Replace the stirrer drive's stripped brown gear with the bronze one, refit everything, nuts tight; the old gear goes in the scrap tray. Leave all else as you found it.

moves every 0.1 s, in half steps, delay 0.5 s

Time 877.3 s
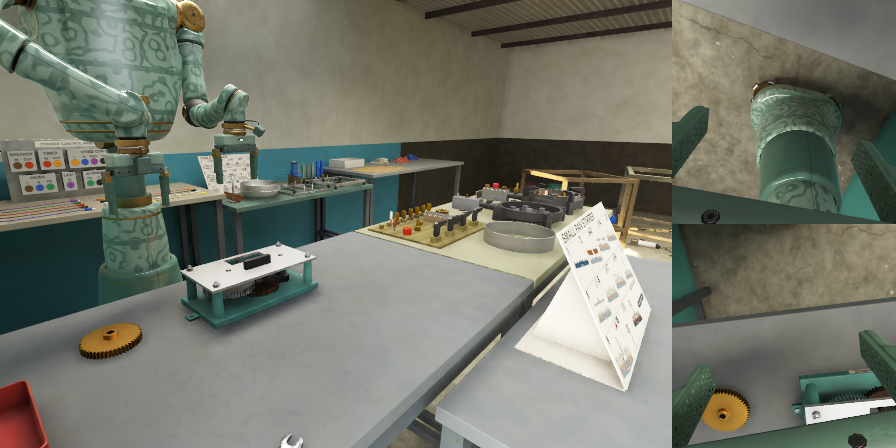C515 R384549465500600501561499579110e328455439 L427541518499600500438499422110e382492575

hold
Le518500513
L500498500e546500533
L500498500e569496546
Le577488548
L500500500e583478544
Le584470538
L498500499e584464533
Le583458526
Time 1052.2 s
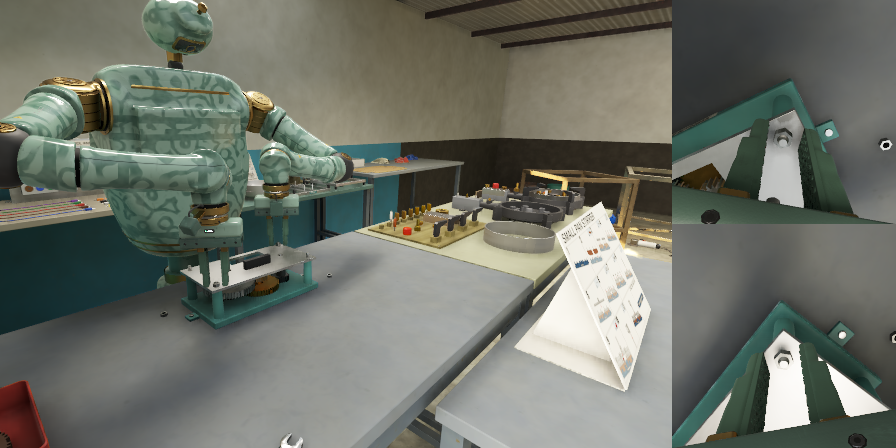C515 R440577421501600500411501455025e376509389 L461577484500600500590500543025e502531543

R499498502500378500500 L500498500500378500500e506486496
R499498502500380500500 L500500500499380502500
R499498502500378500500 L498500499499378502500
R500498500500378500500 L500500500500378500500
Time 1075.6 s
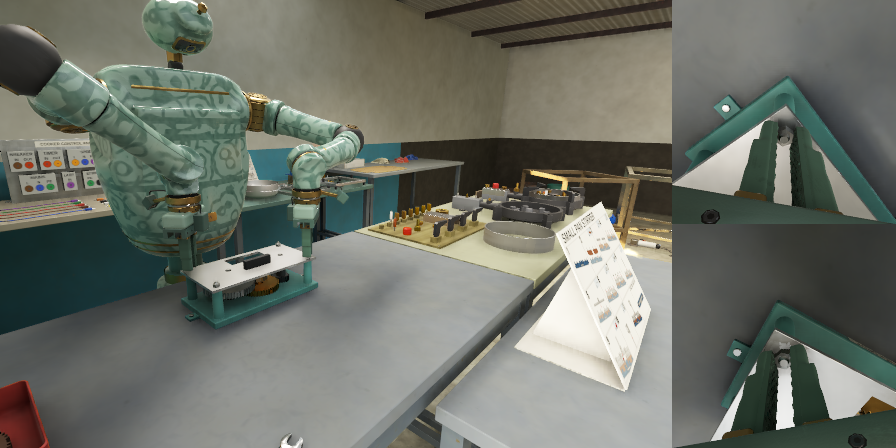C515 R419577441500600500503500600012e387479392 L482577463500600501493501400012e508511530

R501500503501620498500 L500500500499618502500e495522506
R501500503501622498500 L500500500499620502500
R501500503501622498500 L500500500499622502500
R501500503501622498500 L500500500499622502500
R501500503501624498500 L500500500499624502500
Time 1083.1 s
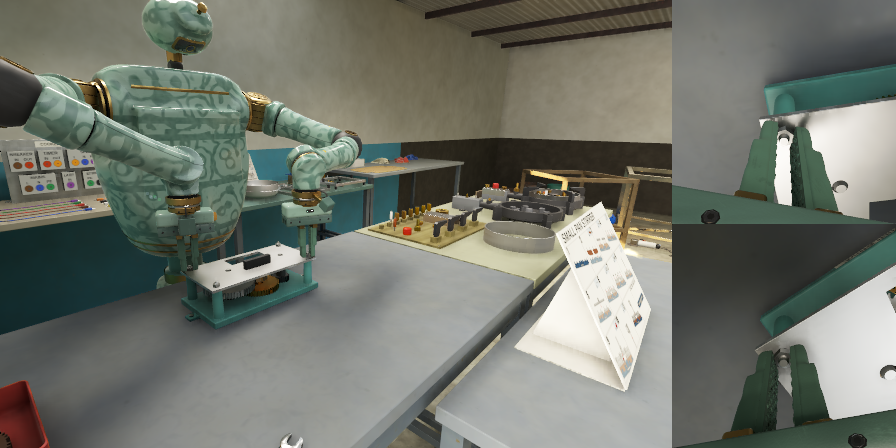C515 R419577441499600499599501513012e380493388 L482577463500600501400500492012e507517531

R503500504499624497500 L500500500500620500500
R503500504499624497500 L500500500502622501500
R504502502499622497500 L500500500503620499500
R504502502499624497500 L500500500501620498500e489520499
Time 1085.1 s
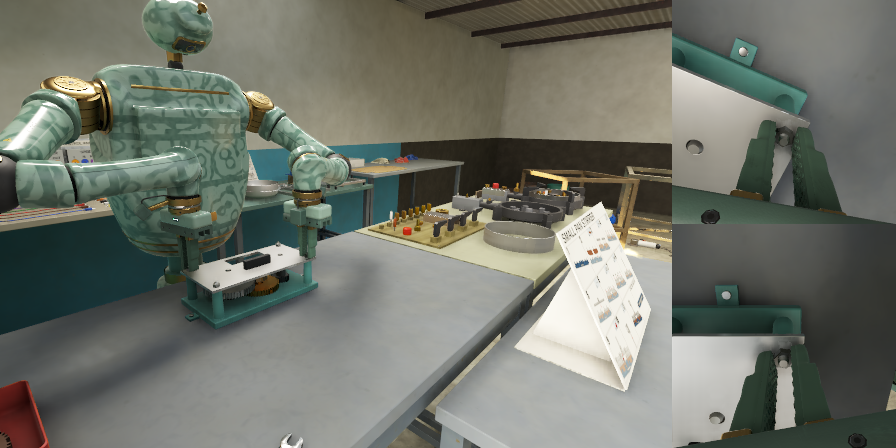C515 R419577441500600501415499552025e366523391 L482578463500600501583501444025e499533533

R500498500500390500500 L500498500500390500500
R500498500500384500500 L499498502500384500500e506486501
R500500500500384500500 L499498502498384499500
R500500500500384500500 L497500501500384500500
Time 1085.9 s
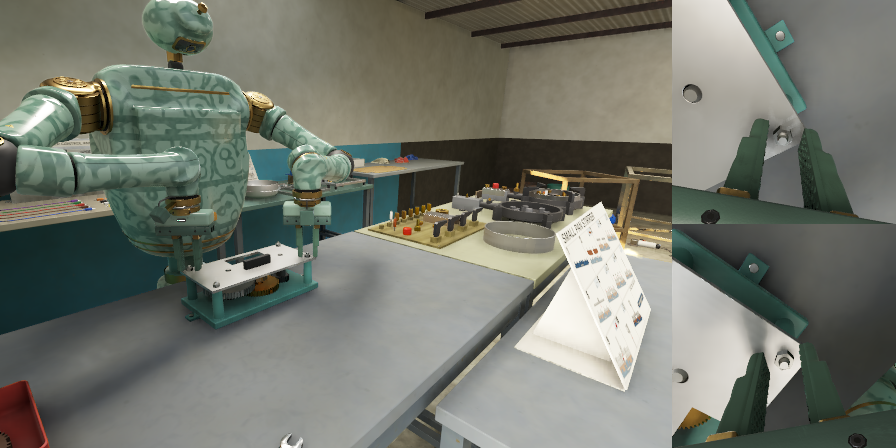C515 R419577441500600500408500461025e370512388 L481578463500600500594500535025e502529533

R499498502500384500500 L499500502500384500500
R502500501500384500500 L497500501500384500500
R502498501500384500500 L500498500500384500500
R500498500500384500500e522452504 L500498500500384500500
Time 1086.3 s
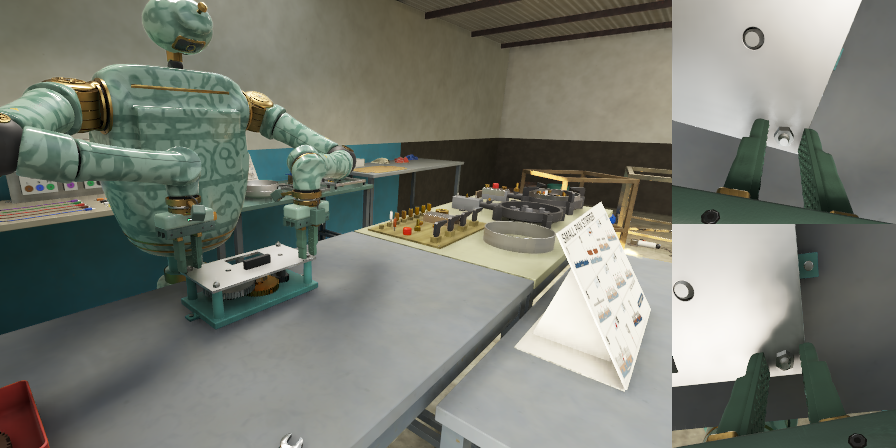C515 R419578441500600500457500410025e374505387 L482578463500600500547500588025e504525532

R497498501499384502500 L499500502500384500500
R499498502499384502500 L499500502500384500500
R500498500500386500500 L500498500500384500500
R500500500500386500500 L500498500500384500500e504490500
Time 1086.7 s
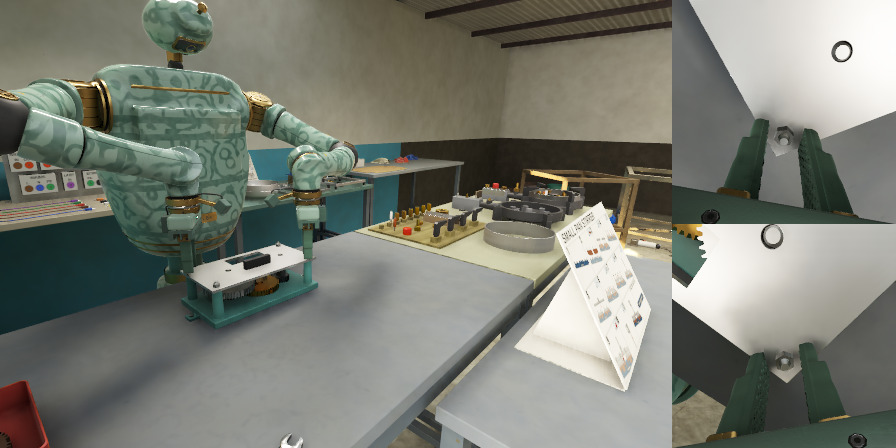C515 R419578441500600500538500408025e378497387 L481578463500600501466500594025e505522532

R500500500500386500500 L498498499499384502500
R500498500499392502475 L499500502499392502475
R499498502499430502500 L499498502500432500500
L499500502500472500500
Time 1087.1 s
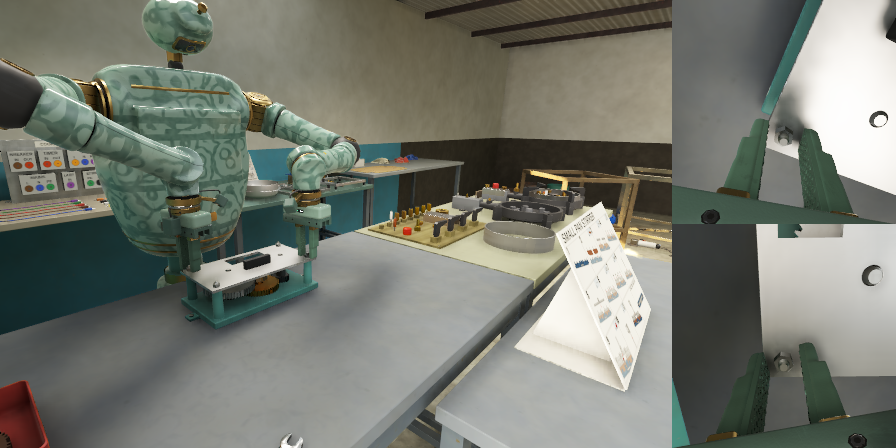C515 R419577441500600500597500477025e383487389 L482578463500600501404500527025e506518531

hold
hold
hold
R504498502500550500500 L499500502500546500500
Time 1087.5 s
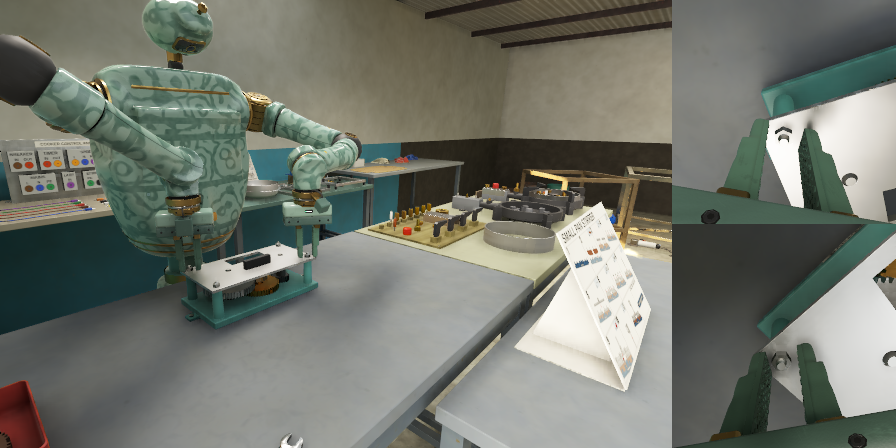C515 R419578441500600500589500546012e387480391 L482578463500600500409500458012e507516531

R504498502500598500500 L499500502500592500500
R502500501501620498500 L500500500500612500500
R502500501501624498500 L500500500500612500500
R502500501501626498500 L500500500500614500500e492520503
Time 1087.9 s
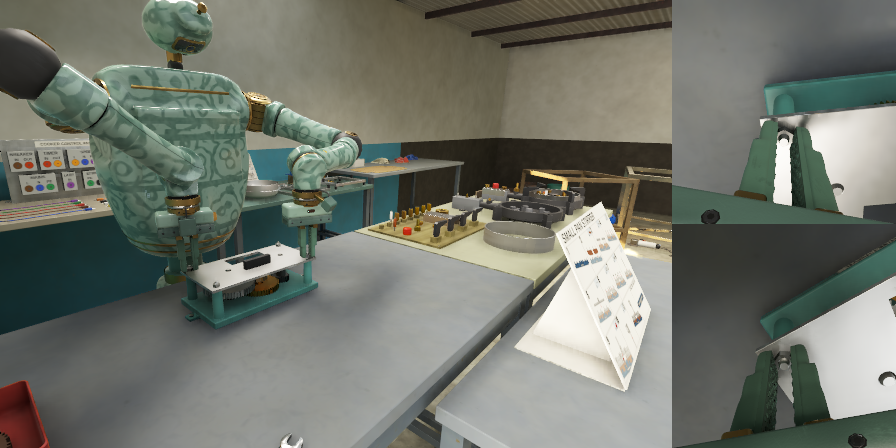C515 R419578441500600500589500545012e387480391 L482578463500600500409500459012e507516531

R502500501501626498500 L499500502500614500500
R502500501501624498500 L499500502498614499500
R502500501499624497500 L500500500498614499500
R502500501499622497500e481538498 L500500500498612499500
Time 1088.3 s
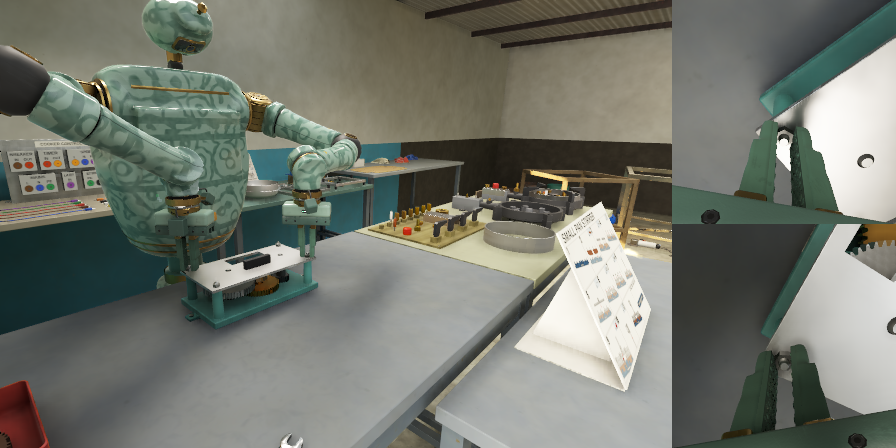C515 R419578441499600500597500474012e382488389 L482578463500600500403499526012e506518531

R502500501499622497500 L500500500498612499500
R502500501499624497500 L500500500498614499500e492520503
R502500501498624499500 L500500500498614499500
R501500503498622499500 L500500500500612500500
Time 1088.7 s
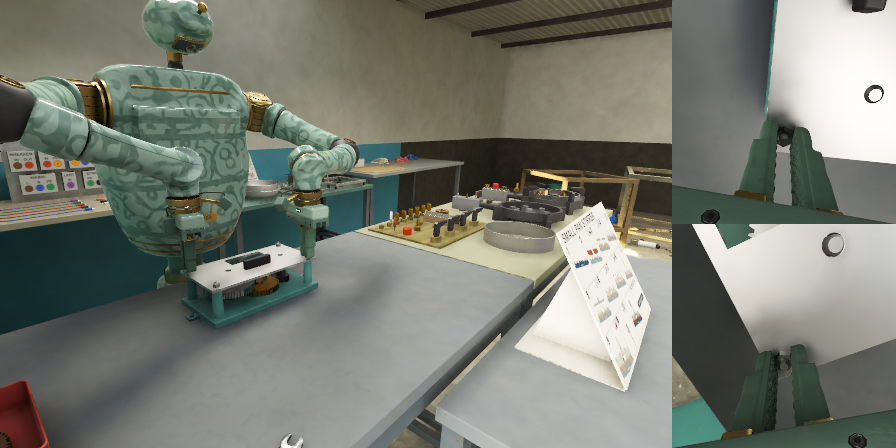C515 R419578441499600500540501409012e377498387 L481578463500600501454499589012e505522532

R501500503498622499500 L500500500500614500500
R501500503498620499500 L500500500500614500500e490520502
R501500503498622499500 L500500500500614500500
R499500502501622498500 L500500500500612500500
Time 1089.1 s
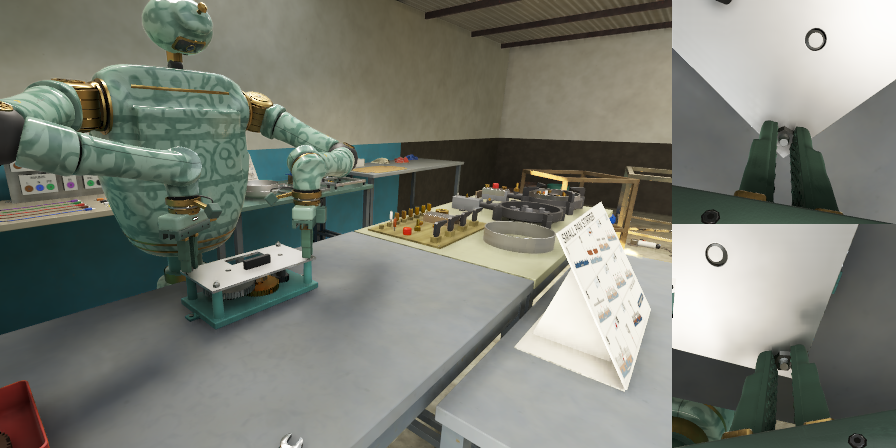C515 R419578441499600501456500410012e373506387 L481578463500600501532500595012e504525532

R499500502500490500500 L499500502500490500500
hold
hold
hold
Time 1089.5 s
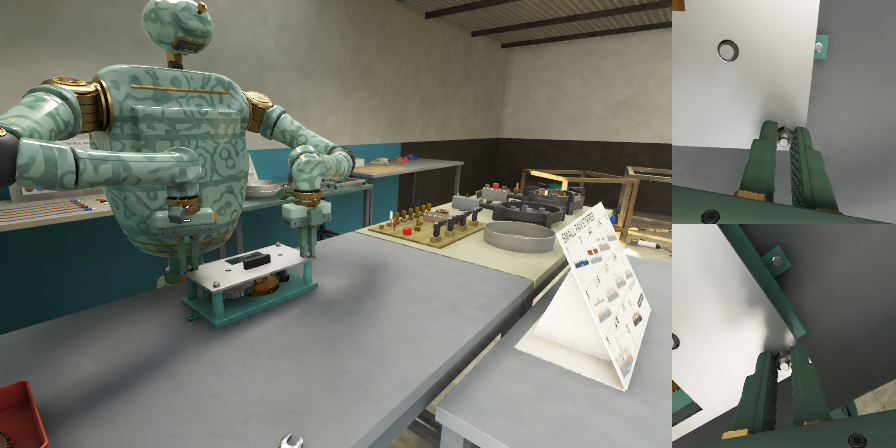C515 R419578441499600500403499476012e370514389 L481578463500600501591500541012e502529533

L500500500500500500500
R500498500500498500516 L500500500500500500516
hold
R500498500501498498500 L500498500
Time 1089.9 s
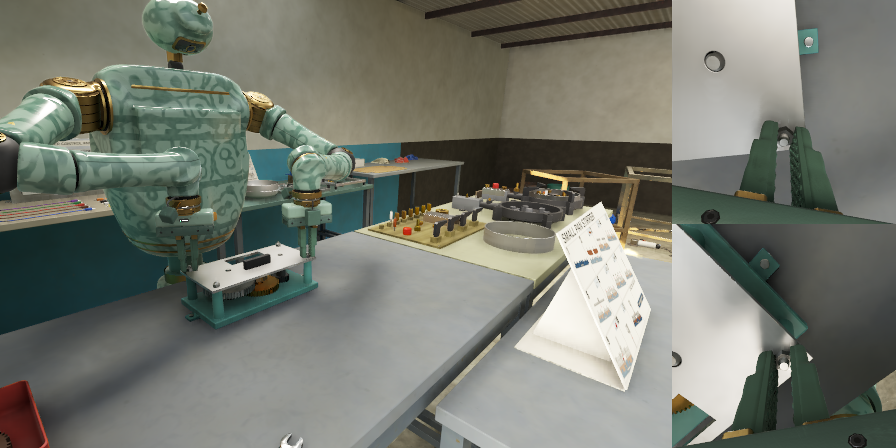C515 R419578441499600500404499473011e370514389 L481578463500600501590500544011e502528533

R499488502 L499486502498500499500
R499472502500500500523 L499470502498500499540
R497462496500500500500 L505450513500488500540
R494460490500498500500 L510436529500472500540
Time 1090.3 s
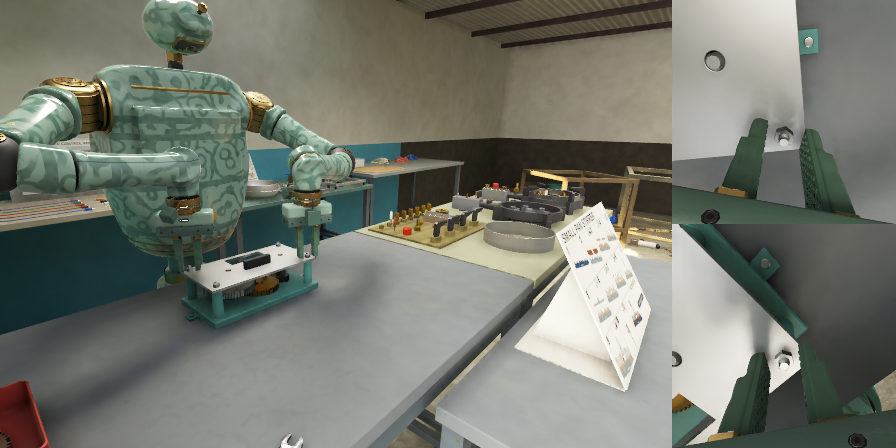C515 R419577441499600500404499473027e370514389 L482578463500600501590500544027e502528533

R483458479500494500500 L520428560500446500540
R476456466500492500500 L529426589500420500513
R469458454500490500500 L536430610502400501500e530430609
R463462447500488500500 L539440618501392503500
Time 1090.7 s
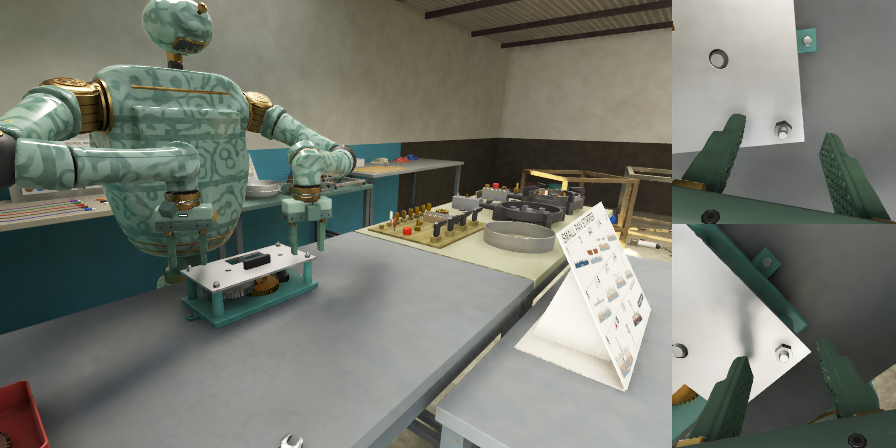C515 R419573441500600500404500472050e369512388 L482572464500600500588500547067e504524533

R459468441500486500500 L542448622501388503500
R457472437499486502500 L543452624502386501500
R457476437499486502500 L543456624502384501500
R457480437499486502500 L541462624502386501500
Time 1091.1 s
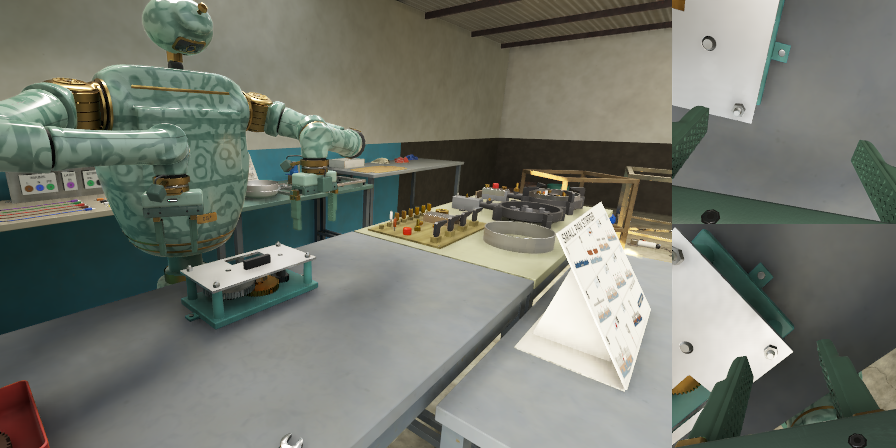C515 R413563433501600500406501466050e360505385 L489556483500600499545500589110e512510549

R458486436500486500500 L543466624502386501500
R458488436500486500500 L543468624502386501500
R457492437499486502500 L545472625502384501500
R459498441499488502500 L544476623502386501500
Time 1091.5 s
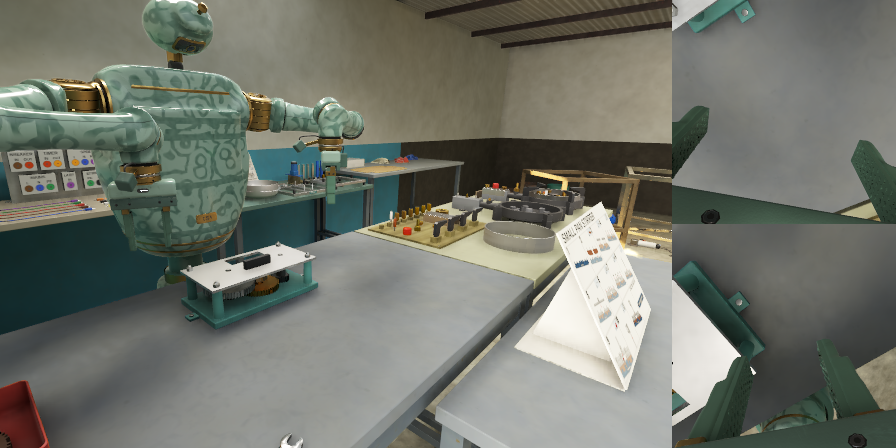C515 R406558421500600500409501458050e343498385 L497547505500600499475501597110e509498577

R466506451499490502500 L542484617500392500500
R474512461500492500500 L537490608500402500500
R484514477498494499500 L529502583502426501500
R493514488 L518510551502454501500e471500519
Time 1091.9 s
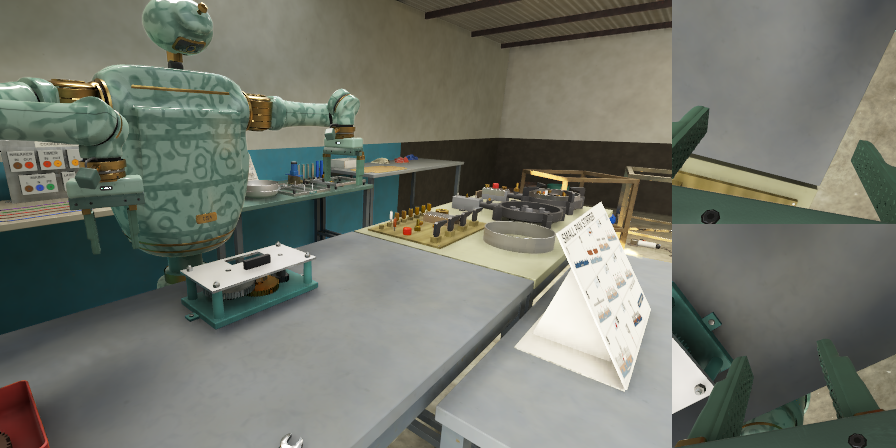C515 R397556408500600501414501448050e327495389 L506541531500600500412500548110e495491602

L510512525503476499500
L505504509
hold
hold
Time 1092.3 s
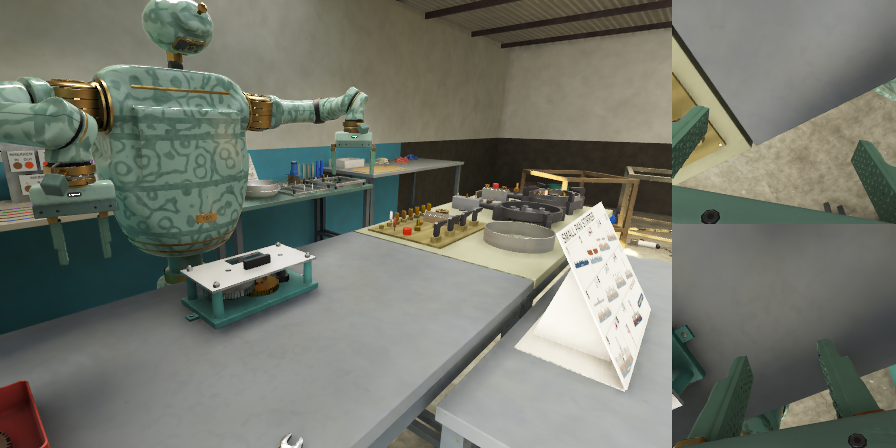C515 R391558400501600500418501443050e319494392 L515539553500600499403499478110e480487616

R512494499502488501540 L497500492
R524490496502470501540 L498502481498500499500
R534486494501440503540 L495504464496498500500
R536484495503412504529e544488481 L491504449496496500500
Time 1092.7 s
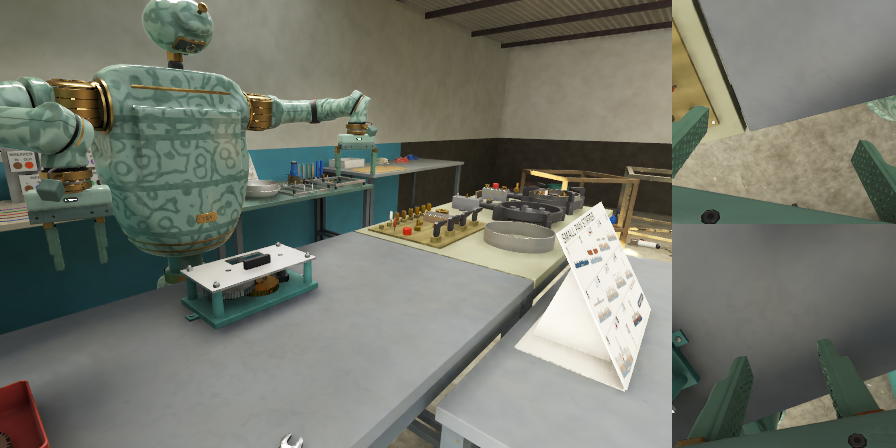C515 R391559399500600500418500443050e319494392 L516540555500600500404500471110e478488617

R533486496502396505500 L489504435496492498500
R529488494502392505500 L488506423495488497500
R524488496501390507500 L486508414493484497500
R522488495499392506500 L485506411492482498500
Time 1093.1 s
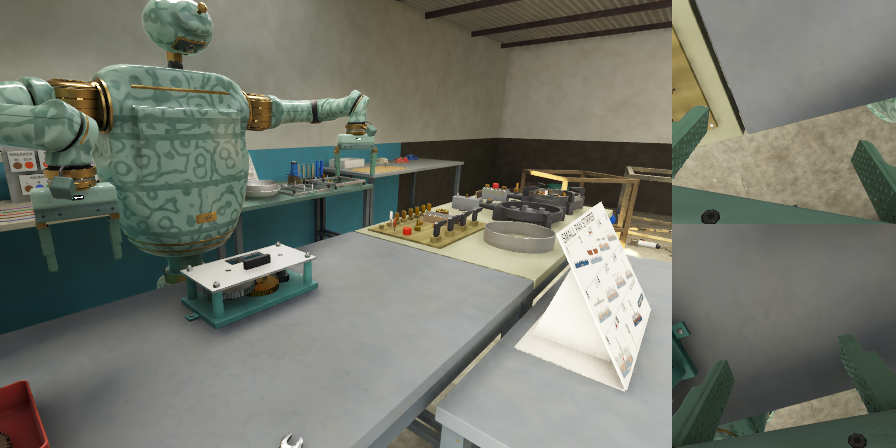C515 R396557398499600501439500421106e324494390 L515541550500600498405500470110e480488616

R522490495499390506500 L487506412492478498500
R522490495497390507500 L487506412491476496500
R523490493495390506500e527474495 L487508412491476496500
R523490493493392506500e521472497 L486506414491476496500
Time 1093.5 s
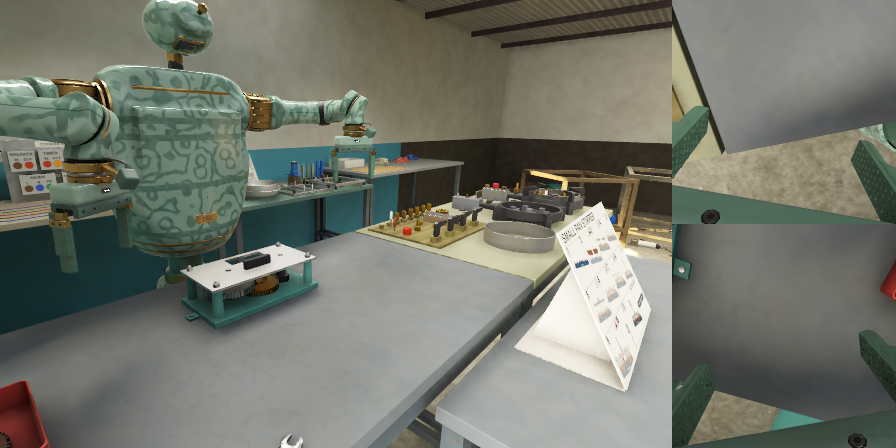C515 R402554397494600499512500401110e333491387 L512542533503600495408501461110e490490608

R523490493494392504500 L486506414494476495500
R525490494492392503500 L486506414494478495500
R529488494493390501500 L487506412494482495500
R533486496494390499500 L488506417493486497500
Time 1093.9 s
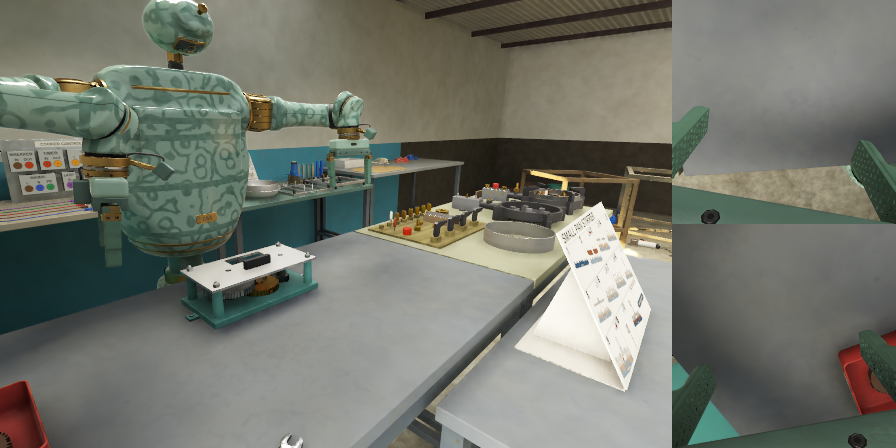C515 R406552396493599492573500432110e340487385 L509544517505599491415500448110e501493594

R536486495495394497500 L489506430495490497500
R539484497496400498500 L490504442495494496500
R537484497496426498500 L492502461
R532486498498454499500 L497500474
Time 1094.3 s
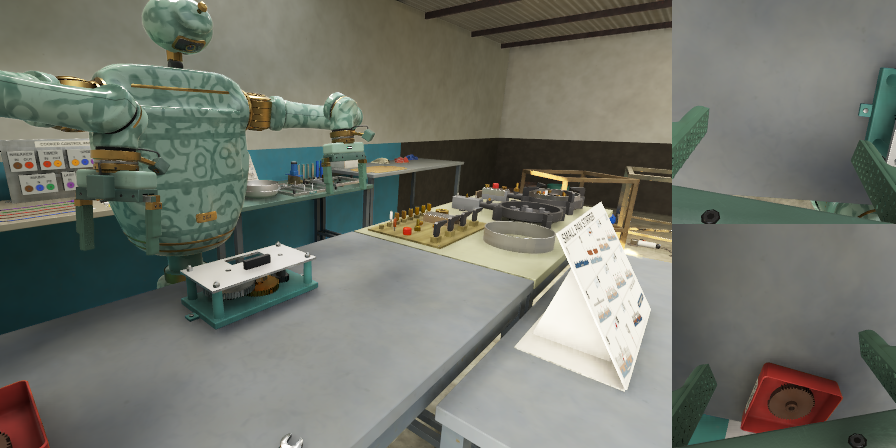C515 R413550395502599484599500514110e342483385 L506545497511599488425501434110e509496577

R519492498498480499500 L499500488498500499500
R506496501500494500500
R500498500
hold
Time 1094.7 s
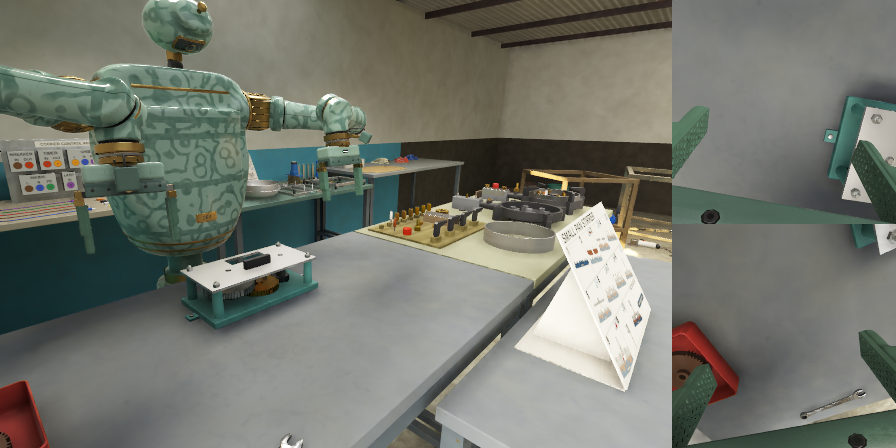C515 R420547394513598486575500566110e343481385 L504546486513598487427501431110e512498565

hold
B500499506
B499497515
B499495527
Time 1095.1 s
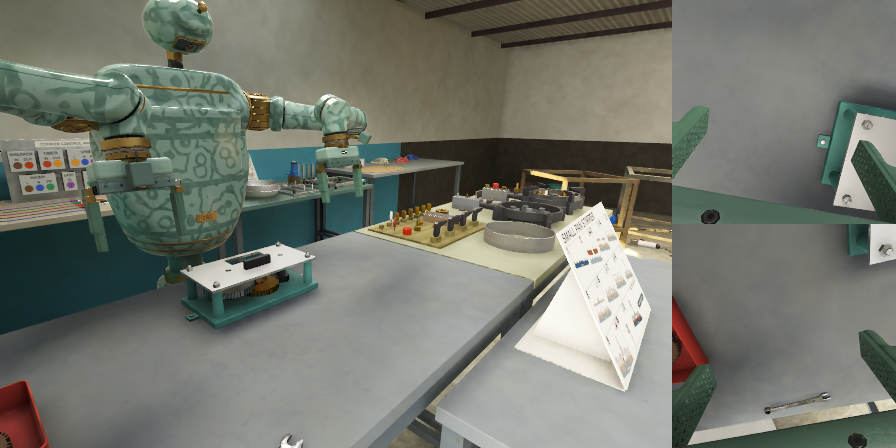C515 R422546393514598487568500573110e344480385 L504546485514598486427500431110e513498563

B499493537
B498491548
B498489557
B498488564
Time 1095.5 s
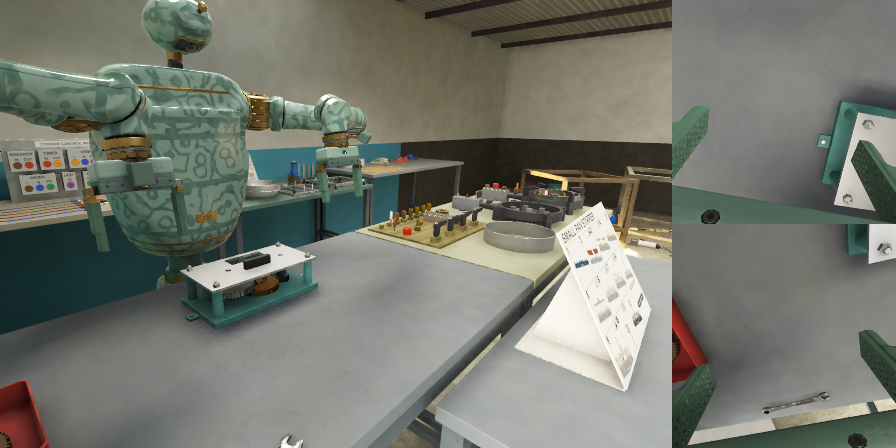C515 R425546394515598487566500575110e346481384 L504547487514598486429500429110e511498565

B498487571
B497486576
B497485580
B497485581
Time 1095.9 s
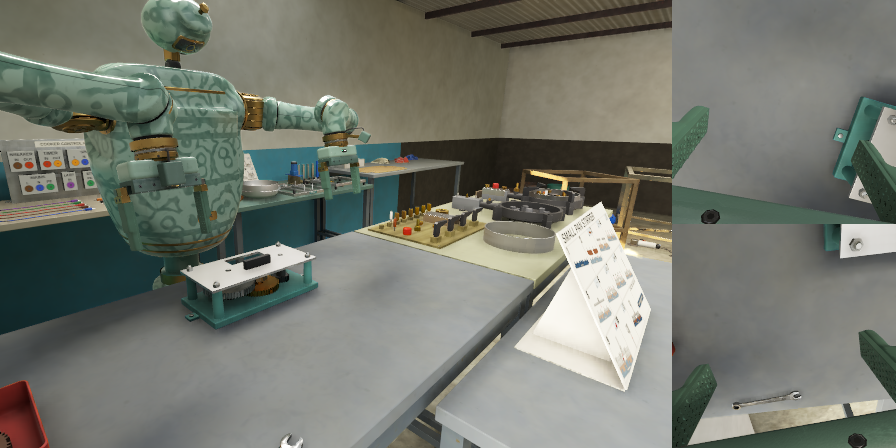C515 R437546398516598489557500582110e361481378 L504547500516598488438500421110e501498579

B498484582
B498484581
B498485578
B497486575
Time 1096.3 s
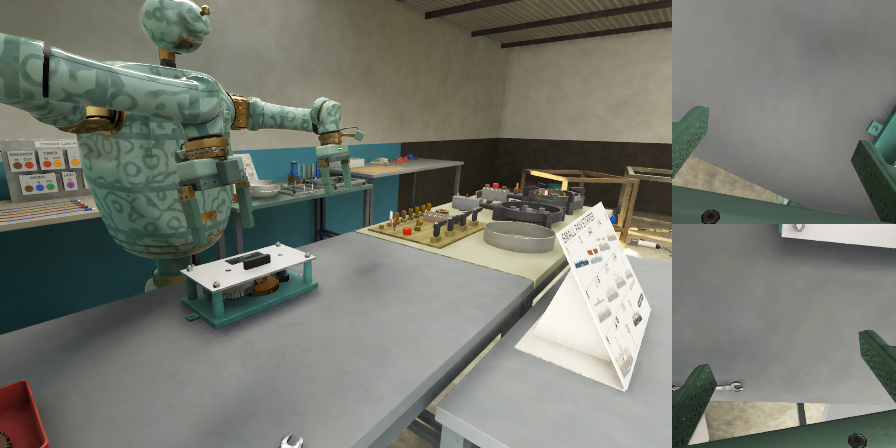C515 R459546410518598493535500594110e387481372 L499546526518598492460500409110e480498599

B497487569
B498489562
B499490552
B499492544
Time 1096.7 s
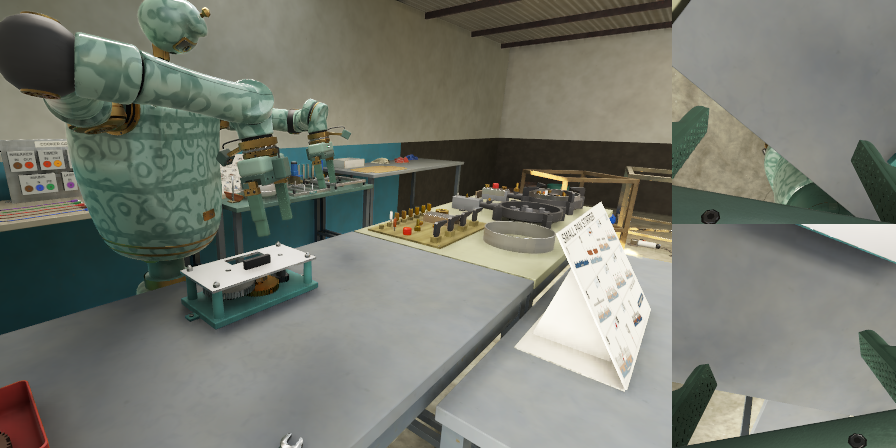C515 R477546425519598498512500599110e416481372 L489546547520598497482500402110e453498615

B498494533
B499496523
B499498511
hold
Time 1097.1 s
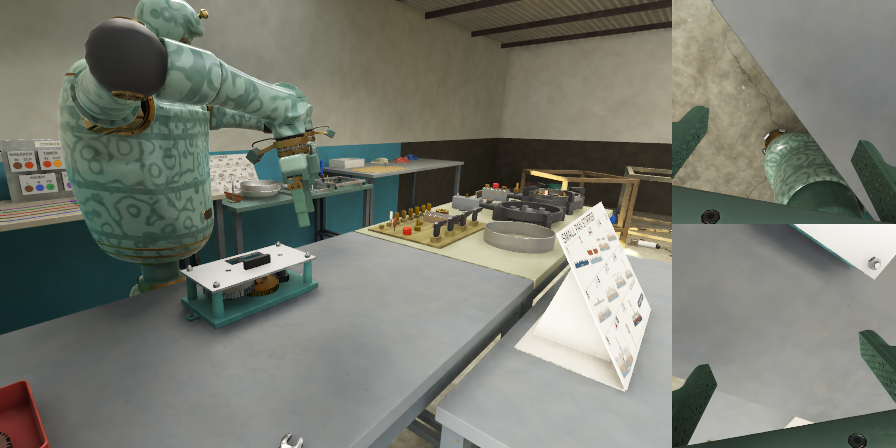C515 R487546438520598501496500600110e438480377 L479546561520598500498500400110e430498622

hold
hold
hold
R497502488500518500460
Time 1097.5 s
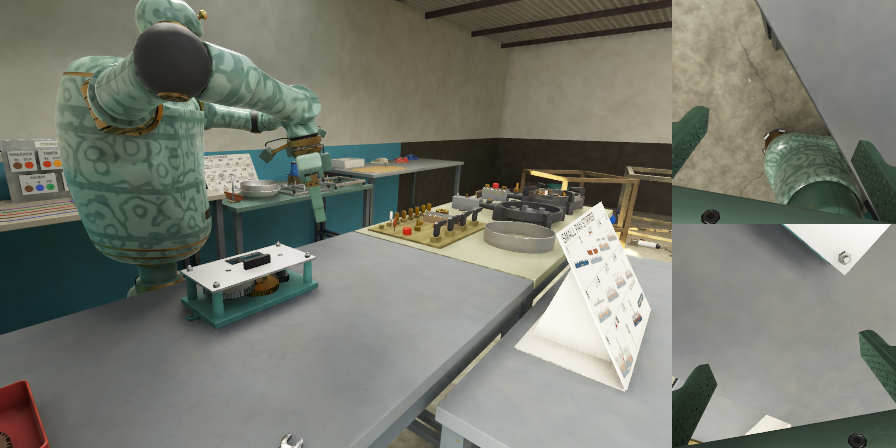C515 R490546445519598502489500599110e446480380 L474546566520598501505500400110e420498624

R498504472500540500460
R495508449501568503460
R492512432501592503474
R490514422501608503500
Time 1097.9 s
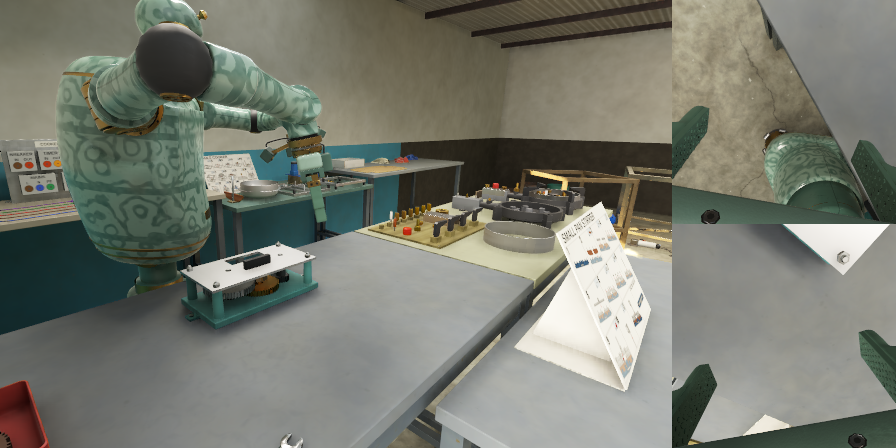C515 R490546445519598502490500600110e446481380 L474546566520598501505500400110e420498624

R489514420503612504500
R489516422505612504500
R488516423505612504500
R487516425505614503500
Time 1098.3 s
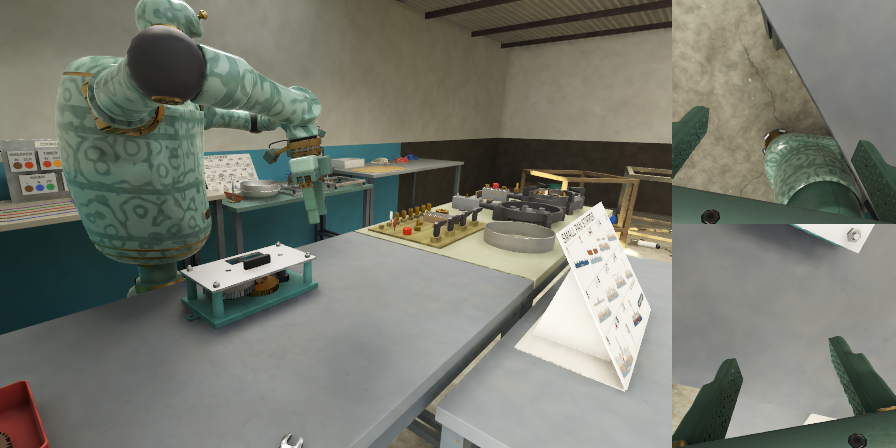C515 R489548435517598494534500594050e442482377 L474546566520598501505500400110e420498624

R489516426506614501500
R489518426507612499500
R490520427508612497500
R492520428507612494500
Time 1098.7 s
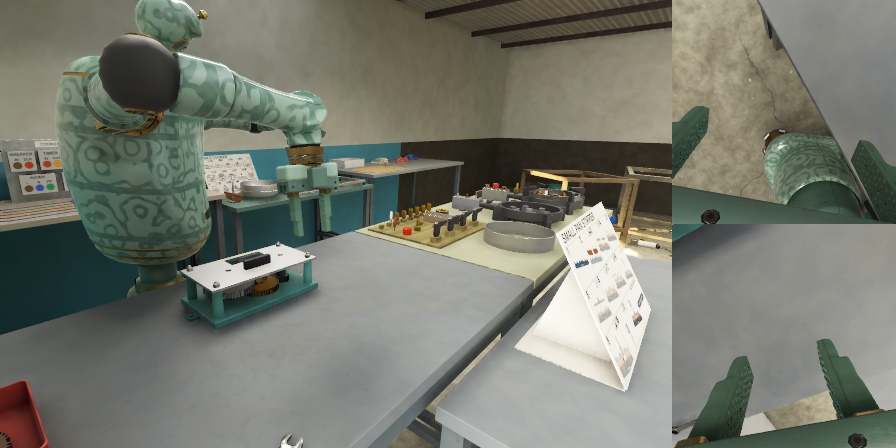C515 R487552417504599487595500530050e436486372 L474546566520598501505500400110e420498624

R493518426505614494500
R492518428504612495500
R493520426503612495500
R494522424501614494500
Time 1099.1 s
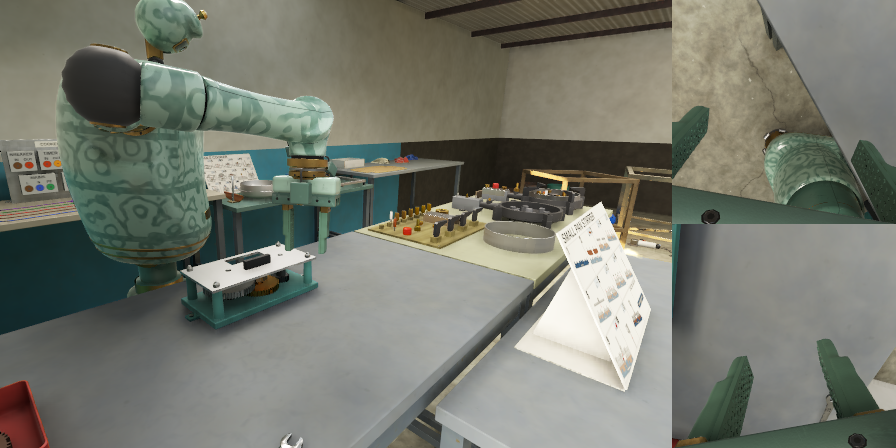C515 R485556401496600493587500450050e427490367 L474546566520598501505500400110e420498624

R493522426499612493500
R494524424498612495500
R494524424499614497500
R494526424499614497500
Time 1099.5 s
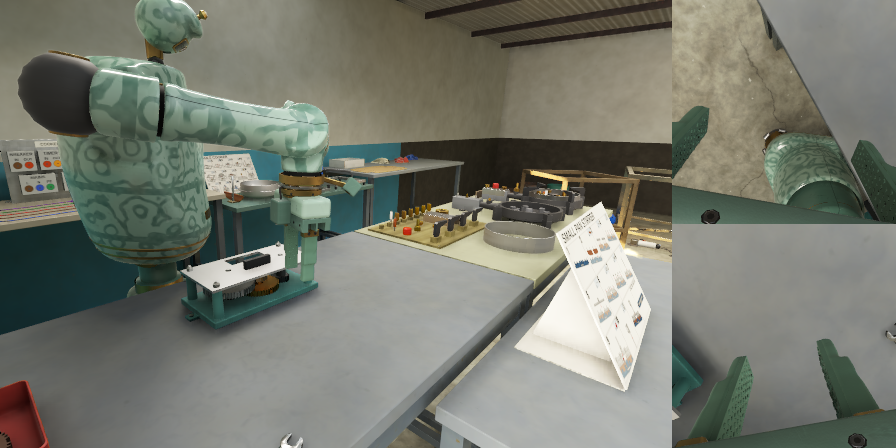C515 R484560388496600499533500406050e418492364 L474546566520598501505500400110e420498624

R493528426498612499500
R493530426498612499500
R494532424498612499500
R494538424498614499500
